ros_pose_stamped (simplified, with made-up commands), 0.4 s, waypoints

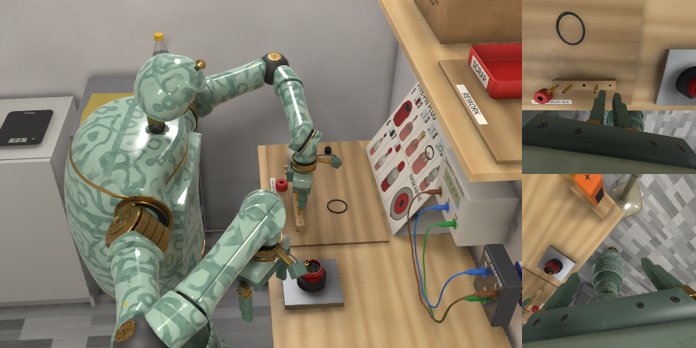R 334 -334 312, 0 0 -100, -50 -87 0, 110. L 410 166 110, 0 0 -100, -12 -99 0, 14. Base. Camera 386 -1090 1216, -6 78 -63, 100 6 -2
right_pose: {position: {x: 0.3335, y: -0.3336, z: 0.3120}, orientation: {x: -0.966, y: 0.260, z: 0.000, w: 0.000}}
right_gripper: {position: 0.1100}
left_pose: {position: {x: 0.4102, y: 0.1664, z: 0.1100}, orientation: {x: 0.998, y: -0.059, z: -0.002, w: 0.000}}
left_gripper: {position: 0.0140}
base: {forward: 0.0000, left: 0.0000, turn_left: 0.000}

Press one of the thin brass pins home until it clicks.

right_pose: {position: {x: 0.3342, y: -0.3336, z: 0.3119}, orientation: {x: -0.966, y: 0.258, z: 0.001, w: 0.001}}
left_pose: {position: {x: 0.4193, y: 0.0802, z: 0.1218}, orientation: {x: 0.998, y: 0.065, z: -0.004, w: 0.002}}
base: {forward: 0.0002, left: 0.0001, turn_left: 0.000}
